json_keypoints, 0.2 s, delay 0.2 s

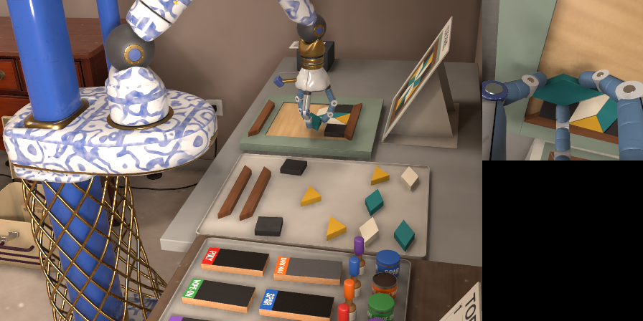R 426 288 863, 1 -1 -100, 17 98 -1, 43, tips 0 -30 147, 26 15 146, -25 15 146. Base. Camera 718 -1303 1594, -27 84 -46, 96 27 -7
{"arm": {"points": [425.6, 288.7, 982.8, 420.8, 256.8, 862.9, 431.9, 319.0, 862.6], "thumb": [0.0, -29.6, 146.5], "index": [26.4, 14.8, 146.1], "middle": [-25.0, 14.5, 146.3]}, "base": [0.0, 0.0, 0.000]}

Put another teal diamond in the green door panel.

{"arm": {"points": [412.8, 311.1, 976.0, 409.5, 287.5, 856.0, 416.1, 335.1, 856.1], "thumb": [0.0, -27.4, 146.7], "index": [23.4, 14.5, 145.3], "middle": [-20.6, 11.9, 145.2]}, "base": [0.0, -0.1, 0.000]}
